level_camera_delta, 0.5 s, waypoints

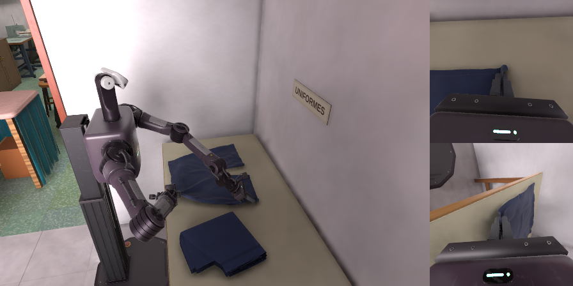R -233 999 1133, 0 59 81, -11 -80 58, 4. L 186 1015 1098, 73 68 4, 2 4 -100, 4. Base. Camera 1033, -1 52 86, 100 1 0

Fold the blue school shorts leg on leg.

R497465514496500499502 L497431516498500501502 B500500500
